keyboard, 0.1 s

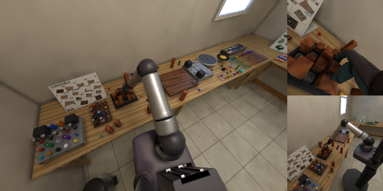R -177 802 625, -1 100 0, -47 -1 88, 35, tips 16 20 124, 24 70 125, 6 70 125, -10 43 55, -22 42 51. Base. Camera 925, 0 82 58, 100 0 0

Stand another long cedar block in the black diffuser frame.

> x15
